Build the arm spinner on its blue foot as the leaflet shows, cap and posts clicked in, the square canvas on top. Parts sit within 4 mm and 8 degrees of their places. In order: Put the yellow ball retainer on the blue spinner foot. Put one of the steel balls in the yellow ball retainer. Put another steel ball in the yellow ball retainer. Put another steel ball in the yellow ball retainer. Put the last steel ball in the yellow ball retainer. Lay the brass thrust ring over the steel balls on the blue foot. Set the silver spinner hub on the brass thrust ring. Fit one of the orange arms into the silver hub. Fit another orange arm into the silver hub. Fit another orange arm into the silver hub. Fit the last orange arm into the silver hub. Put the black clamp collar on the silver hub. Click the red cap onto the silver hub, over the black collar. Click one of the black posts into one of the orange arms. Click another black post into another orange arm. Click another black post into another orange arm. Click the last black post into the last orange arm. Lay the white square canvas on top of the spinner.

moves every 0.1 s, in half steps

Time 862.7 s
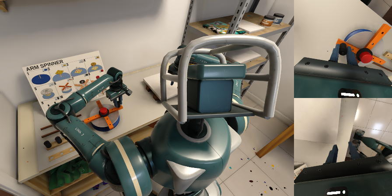C545 R549648431500600500579500439034e620613423 L464670408500600499430499429023e425617344

L500516500
L500514500
L500510500
L500504500
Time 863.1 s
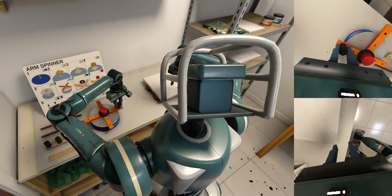C545 R549648431500600500579500439034e620613423 L464672408500600499430499429023e425619344

hold
hold
L500506500498500502500
L500514500497500505500
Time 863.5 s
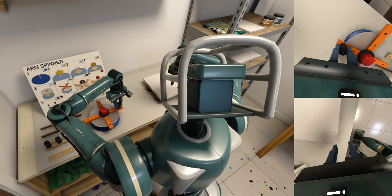C545 R549648431500600500579500439034e620613423 L464672408499600498430498429023e425619344

L500518500497500507500
L500520500497500505500
hold
hold
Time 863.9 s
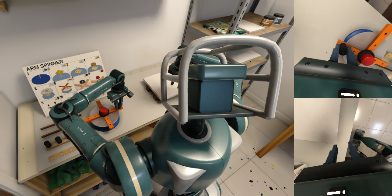C545 R549648431500600500579500439034e620613423 L464673408496600497430495429023e426619346

L500512498
L500506498501500496500
L500498498
L500494498501500496500
L500488500503500495500
